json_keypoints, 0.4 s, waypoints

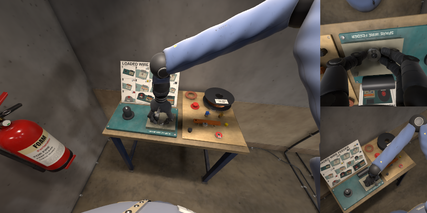R 566 70 57, 3 1 -100, 15 99 1, 35, tips 0 -29 174, 15 29 177, -15 27 176. Camera 137 9 614, 70 11 -71, 15 -99 0
{"arm": {"points": [562.9, 69.6, 176.9, 562.1, 43.5, 56.6, 570.2, 97.4, 57.2], "thumb": [0.0, -29.1, 174.2], "index": [15.2, 28.8, 176.5], "middle": [-15.2, 27.2, 176.3]}}

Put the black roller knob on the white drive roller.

{"arm": {"points": [562.8, 59.3, 210.1, 565.9, 25.5, 89.8, 566.0, 95.2, 90.4], "thumb": [0.0, -36.9, 176.4], "index": [15.2, 34.5, 178.1], "middle": [-15.2, 35.5, 177.9]}}
